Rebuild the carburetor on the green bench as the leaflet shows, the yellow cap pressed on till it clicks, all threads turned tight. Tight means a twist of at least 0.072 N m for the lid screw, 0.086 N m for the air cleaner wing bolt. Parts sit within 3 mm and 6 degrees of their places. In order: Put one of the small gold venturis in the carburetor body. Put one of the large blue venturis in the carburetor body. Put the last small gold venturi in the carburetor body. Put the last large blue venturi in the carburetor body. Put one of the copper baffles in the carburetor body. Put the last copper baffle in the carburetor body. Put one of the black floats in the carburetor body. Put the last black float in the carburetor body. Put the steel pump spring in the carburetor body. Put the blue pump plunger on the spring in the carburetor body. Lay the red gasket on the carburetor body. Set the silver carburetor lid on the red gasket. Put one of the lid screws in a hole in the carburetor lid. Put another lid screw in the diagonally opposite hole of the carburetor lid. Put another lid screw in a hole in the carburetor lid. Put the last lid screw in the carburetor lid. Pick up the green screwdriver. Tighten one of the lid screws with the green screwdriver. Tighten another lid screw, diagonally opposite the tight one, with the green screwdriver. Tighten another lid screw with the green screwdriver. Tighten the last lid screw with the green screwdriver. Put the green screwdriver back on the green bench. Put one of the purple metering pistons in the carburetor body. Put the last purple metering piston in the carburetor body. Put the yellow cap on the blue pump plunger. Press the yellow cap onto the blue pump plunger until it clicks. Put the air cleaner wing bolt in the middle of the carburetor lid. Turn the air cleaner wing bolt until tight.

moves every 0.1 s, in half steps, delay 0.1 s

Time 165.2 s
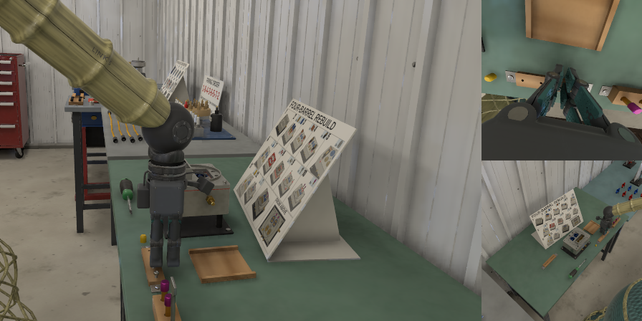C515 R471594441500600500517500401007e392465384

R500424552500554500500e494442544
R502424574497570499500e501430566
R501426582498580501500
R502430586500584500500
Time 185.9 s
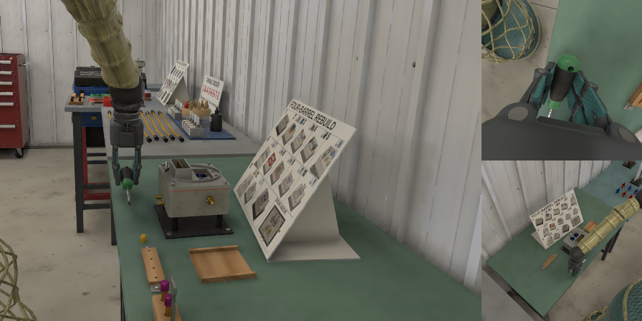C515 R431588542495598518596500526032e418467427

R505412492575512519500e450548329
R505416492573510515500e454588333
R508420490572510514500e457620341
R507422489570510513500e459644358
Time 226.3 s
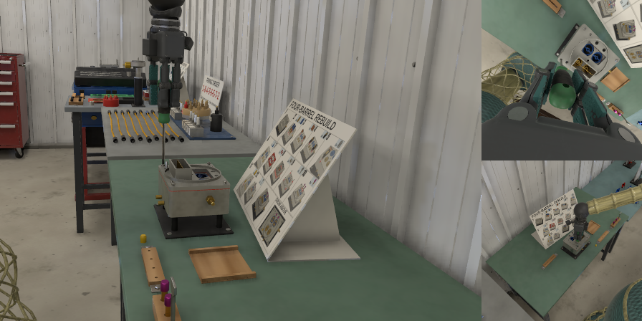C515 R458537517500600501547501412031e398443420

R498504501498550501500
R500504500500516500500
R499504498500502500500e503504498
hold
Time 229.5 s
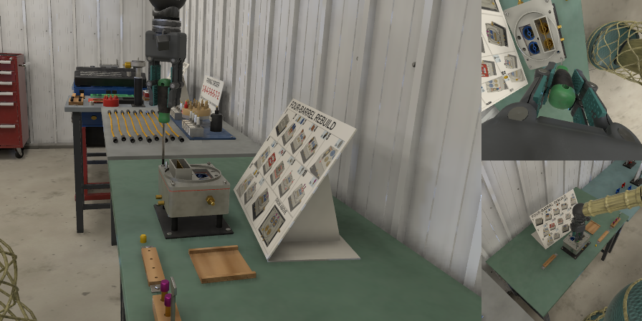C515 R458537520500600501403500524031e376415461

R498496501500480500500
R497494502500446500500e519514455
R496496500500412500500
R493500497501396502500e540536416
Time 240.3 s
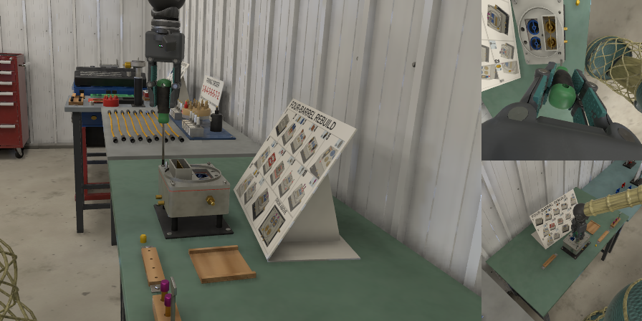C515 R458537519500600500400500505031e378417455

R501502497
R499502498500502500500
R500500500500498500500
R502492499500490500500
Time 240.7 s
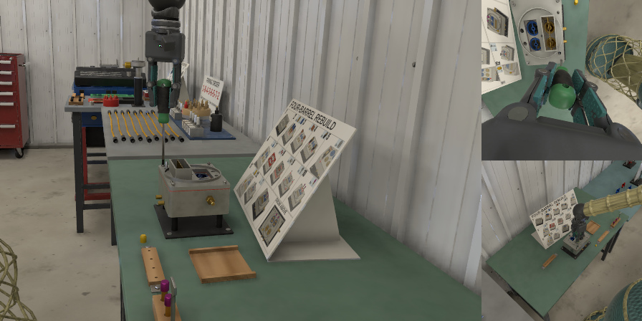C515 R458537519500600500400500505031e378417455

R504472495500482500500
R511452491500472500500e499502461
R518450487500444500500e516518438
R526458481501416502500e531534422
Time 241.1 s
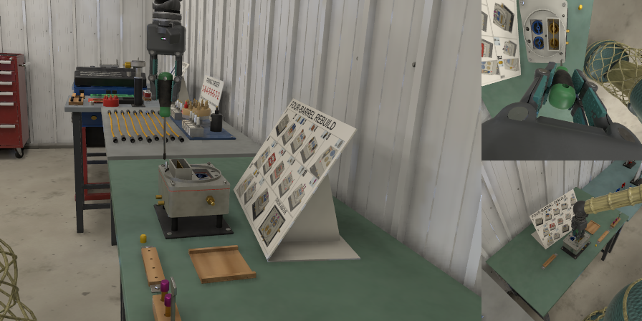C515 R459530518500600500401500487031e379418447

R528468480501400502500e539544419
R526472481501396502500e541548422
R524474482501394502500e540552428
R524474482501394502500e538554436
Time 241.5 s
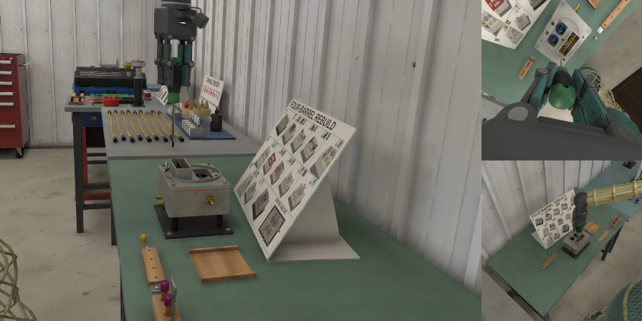C515 R465523513500600500436500423031e388429430

R526476481500394500500e535554443
R528476480502396499500e534554448
R528478480501396502500e532552454
R528480480501394502500e533552463
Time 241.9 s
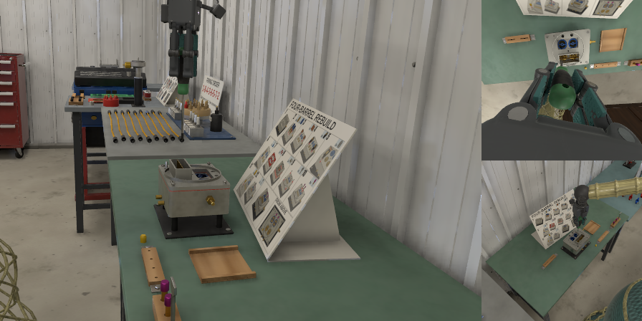C515 R471518508500600500510500401031e395441418

R528482480500396500500e529550468
R528482480500398500500e527548471
R528484480500400500500e527548476
R528486480501400502500e525546480
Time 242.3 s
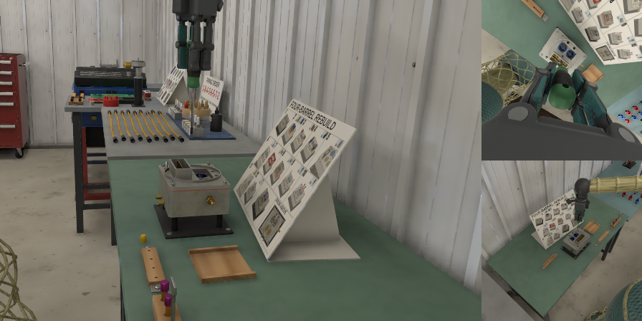C515 R477513504500600500577500436031e402451412

R528488480501400502500e524544482
R529490479500398500500e523544483
R529494479502400499500e522542486
R529498479500402500500e520542487
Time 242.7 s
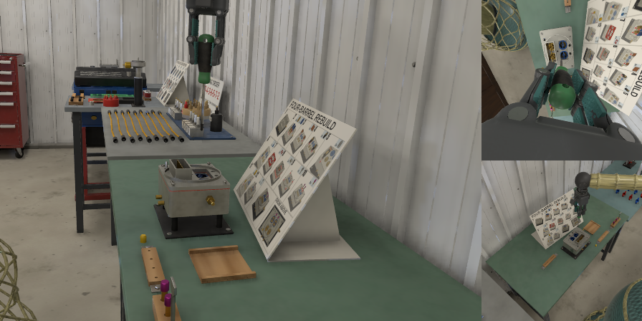C515 R484511499500600500600500507031e407461408

R528502478500402500500e520542490
R528510480500400500500e520544490
R526516481500400500500e520544490
R523524483500400500500e519544488
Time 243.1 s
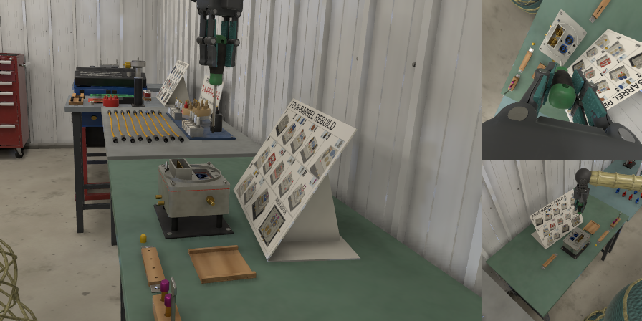C515 R490513494500600500569500573031e411471406

R518530487501400502500e517544489
R514532489501400502500e515544490
R512538493500400500500e513542490
R508544495502400499500e513546487
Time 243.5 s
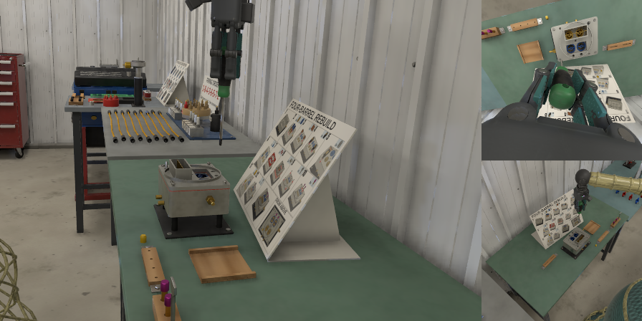C515 R494519491499600500500500600031e415480404

R507550496502412499500e513548487
R503552498500442500500e510542489
R500544500500472500500
R498522501500490500500
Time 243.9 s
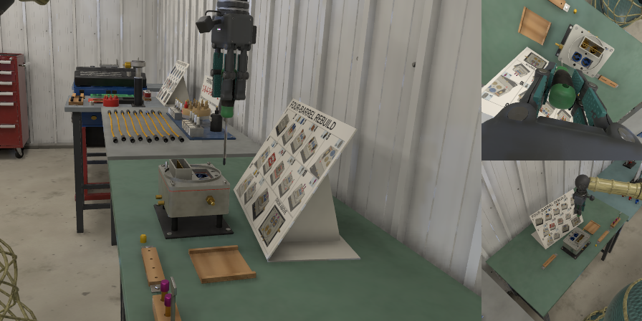C515 R495530490500600500449500586031e417489401

R498504501
hold
R500498500500500500500
R501502502
R504514502
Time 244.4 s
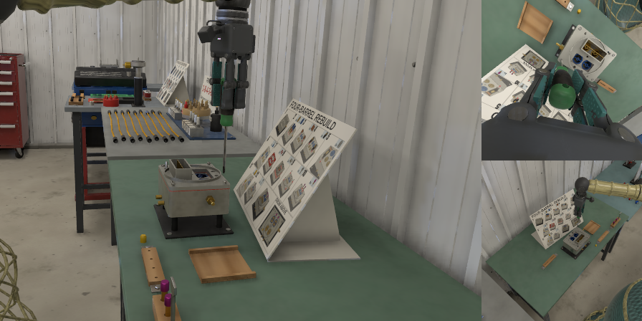C515 R495532490500600500447500584031e417489401

R505524504
R504524502
R501518502500512500500
R500508500500552500500e500498500
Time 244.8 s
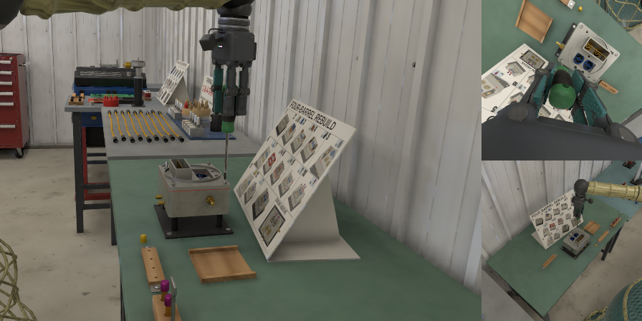C515 R496537491500600500447500585031e417490402

R500506500500588500500e499492503
R502506499500602500500
R500504500500604500500e492476503
R501504502500606500500e496482505
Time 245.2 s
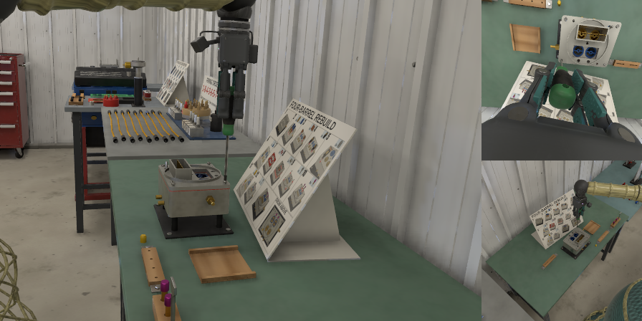C515 R496537490500600500509500600031e416487402

R501504502500606500500
R501504502500604500500e494478506
R500504500500604500500
R500504500500606500500e493478504
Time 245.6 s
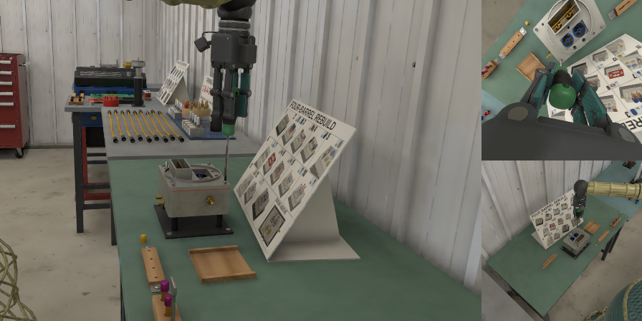C515 R496537490500600499577500564031e415481404

R499504498500606500500
R499504498500604500500e492476505
R500504500500604500500
R500502500500606500500e492472510
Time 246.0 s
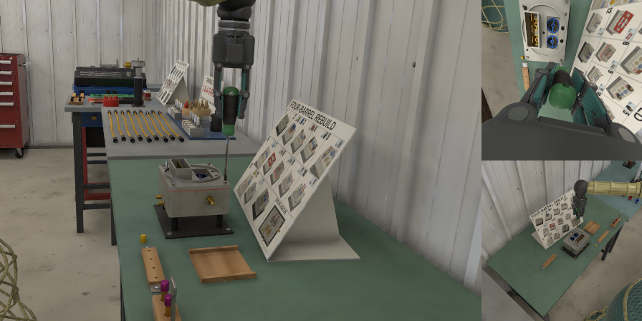C515 R496537490500600500600500490031e413475405

R498502501500604500500
R498502501500604500500e490470511
R498502501500604500500e491472513
R498502501500604500500e491470515
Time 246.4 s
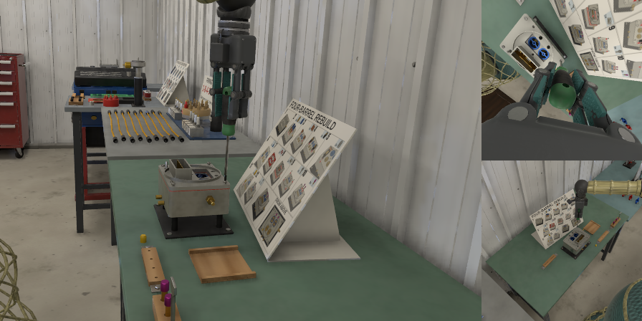C515 R496537490501600500563500422031e410468407

R497502502500606500500
R498502504500608500500e489464521
R498502504501610502500
R499502503501610502500e490464525
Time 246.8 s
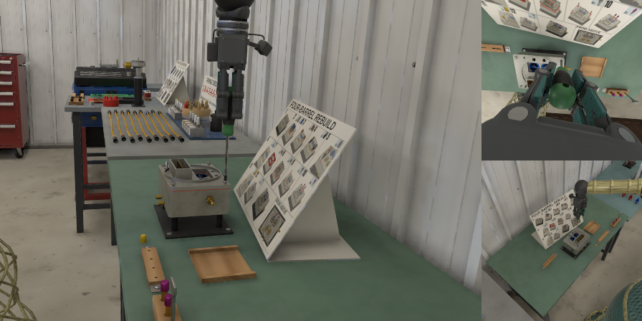C515 R496537490501600500488500401031e408459412

R499502503500608500500e490466525
R499502503500608500500
R499502503500610500500e486460535
R499502503500610500500
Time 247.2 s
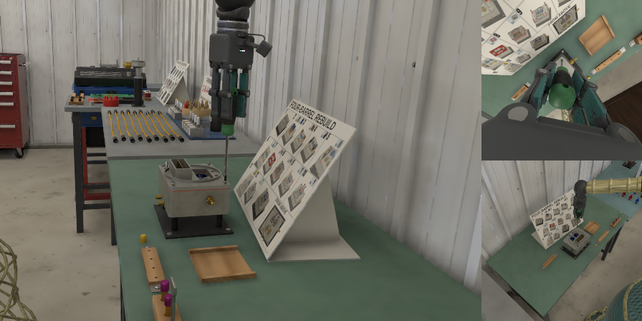C515 R496537491500600500419500442031e405451418

R501502502498610501500e486460542
R501502502498612501500e486460546
R500502500498600501500e485464545
R500502500498558501500
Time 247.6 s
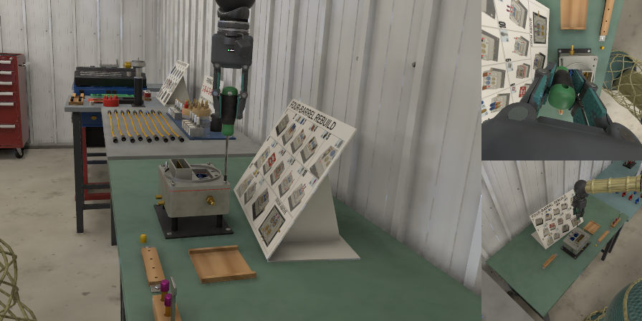C515 R496537491500600501402500520031e401442427

R500502500498518501500
R498502501
hold
R498500501
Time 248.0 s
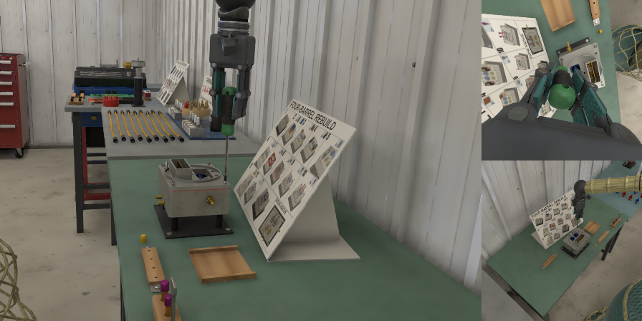C515 R496537491501600500407500536031e400441429

R501498502498492501500
R501494502499474503500
R500494500501434502500e512528467
R497496499501400502500e518542449
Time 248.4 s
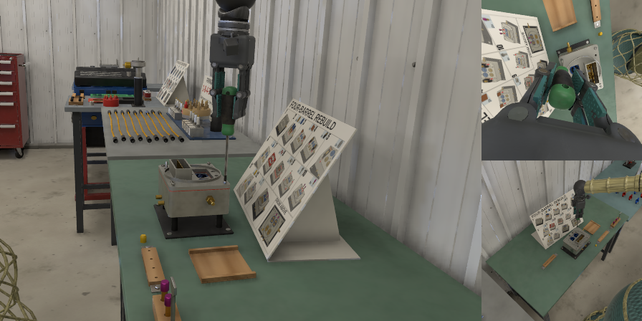C515 R496536491500600500402500522031e402444426

R498500497501388502500
R499500498501388502500e516546454
R497500502503388501500
R499500498502390499500e514542463
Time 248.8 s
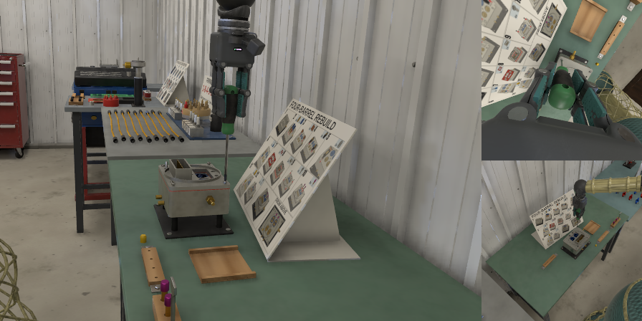C515 R496536491500600500418500442031e405453417

R498500497500390500500
R499500498501392502500e515542472
R500498500501392502500e514544473
R501500497500392500500e513542475
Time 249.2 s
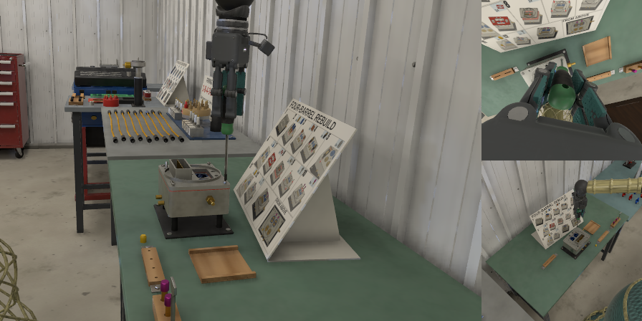C515 R495536490500600500487500401031e408462410

R501500497500392500500
R500500500500394500500e513536483
R501500502501396502500
R503502501501396502500e513538487
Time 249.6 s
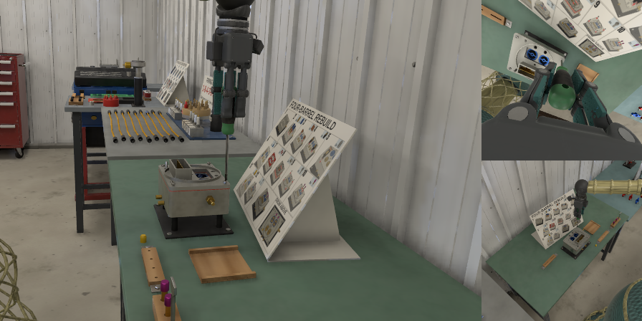C515 R496536490500600500562500422031e411470406

R502500499500396500500
R503500501500396500500e510532489
R501498502502396499500
R503502501501396502500e509532492
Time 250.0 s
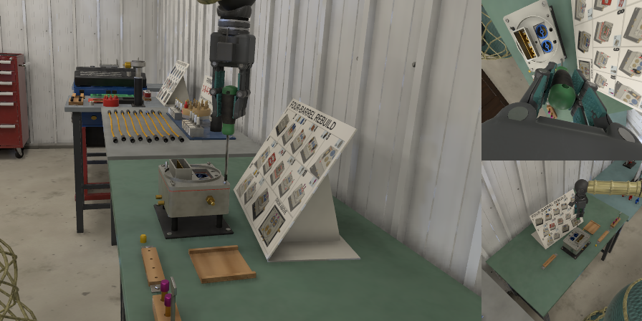C515 R496536490500600500599500489031e413477404

R503500501500398500500
R502500503500398500500e510530494
R500498504502396499500
R501500502503396501500e508528495
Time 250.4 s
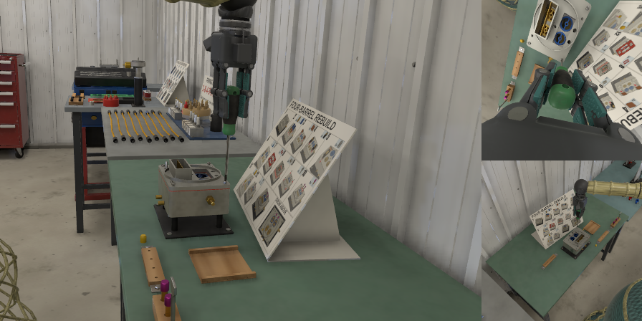C515 R497537490500600500579500562031e415483403

R501500502501396502500e508528497
R501504502500426500500
R499506503
R498504501500526500500e499498498
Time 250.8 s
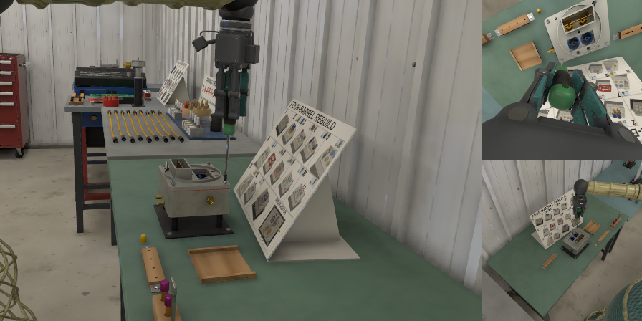C515 R497537490500600500528500596031e416487402

R500504500500572500500e494488499
R499504498500596500500e494482501
R497504499499602498500
R497504499500604500500e492476503
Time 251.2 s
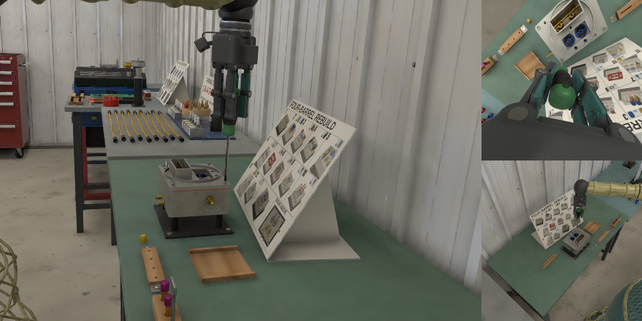C515 R497537490500600500573500568031e415482403

R500504500500604500500e493478504
R500504500500604500500e493476507
R498502501500604500500e494474509
R498502501500604500500
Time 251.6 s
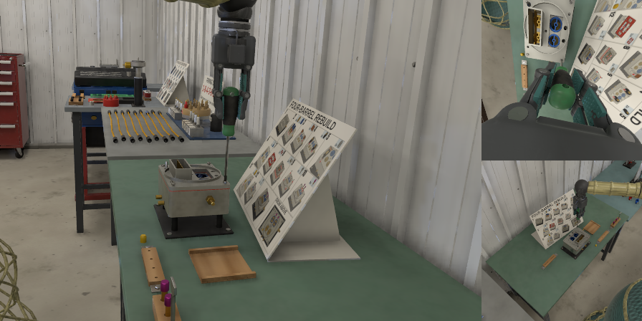C515 R496537490500600500600500497031e413477404

R498502501500604500500e490468511
R497502502498604501500e490472511
R497502502498608501500e491470513
R497502502498608501500
